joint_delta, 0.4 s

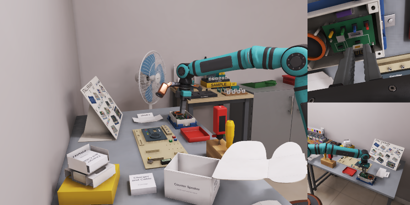R joints 56 13 90 5 73 -54, 492 -605 85, 11 -1 -99, 6 100 0, 15. Camera 998 720 515, -24 -94 -26, -96 26 -4

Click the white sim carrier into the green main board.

R505497504498501495485
